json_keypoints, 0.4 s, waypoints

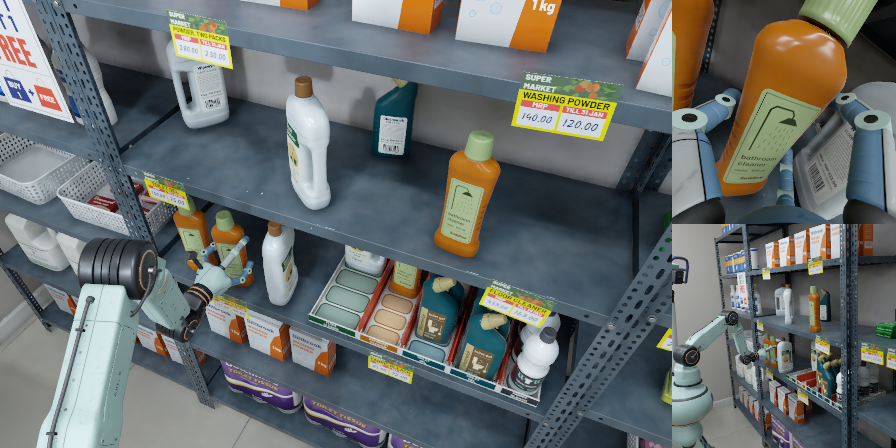R 658 173 134, 100 0 2, 0 -100 -3, 100, tips 0 -60 147, 48 30 148, -47 31 148. Base. Camera -38 -436 1071, 66 30 -69, 41 -91 0
{"arm": {"points": [537.7, 173.3, 131.4, 657.6, 233.1, 136.0, 657.7, 113.5, 132.3], "thumb": [0.0, -60.3, 147.4], "index": [47.9, 30.2, 148.2], "middle": [-47.1, 31.3, 147.9]}, "base": [0.0, 0.0, 0.000]}

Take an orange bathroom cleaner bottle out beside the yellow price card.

{"arm": {"points": [537.6, 173.5, 129.8, 657.6, 251.9, 134.8, 657.5, 94.8, 130.2], "thumb": [0.0, -75.8, 145.9], "index": [66.1, 40.4, 146.0], "middle": [-63.6, 39.9, 146.7]}, "base": [0.2, 0.2, 0.000]}
